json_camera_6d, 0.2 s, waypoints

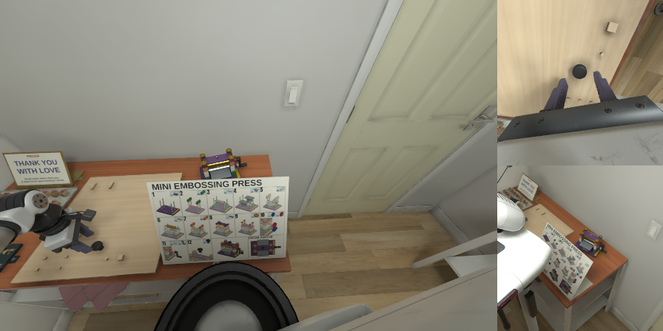R -531 251 558, 1 70 72, 49 62 -61, 50. Base. Head -15 46. Camera 653, 0 -70 -72
{"arm": {"position": [-0.531, 0.251, 0.558], "rotation": [0.870, -0.356, 0.340, 0.492, 0.621, -0.610], "gripper": 0.050}, "base": [0.000, 0.000, 0.000], "head": [-0.263, 0.802]}

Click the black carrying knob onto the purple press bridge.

{"arm": {"position": [-0.531, 0.269, 0.578], "rotation": [0.869, -0.356, 0.344, 0.495, 0.622, -0.607], "gripper": 0.050}, "base": [0.000, 0.000, 0.001], "head": [-0.261, 0.803]}
